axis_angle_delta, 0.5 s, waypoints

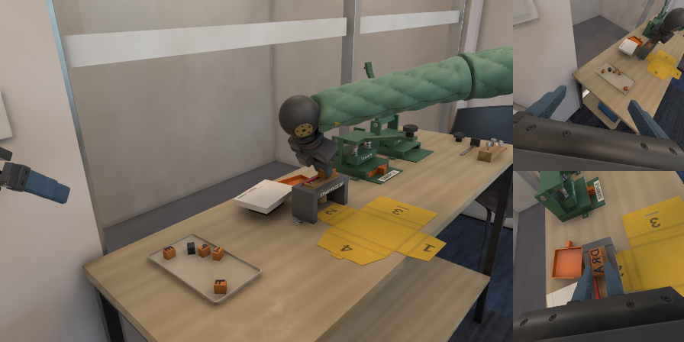R 813 -263 116, 29 -55 -79, -95 -26 -17, 21. L 614 365 300, 59 -50 -63, -67 -74 -4, 110. Camera 99 313 478, 82 -44 -37, -49 -87 -4

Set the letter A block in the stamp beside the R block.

right position: 0.1 0.1 -0.5; rotation: -0.20 0.98 0.01 6.3; gripper: 0.0
left position: 0.0 0.0 0.0; rotation: 0.68 -0.73 -0.01 0.1
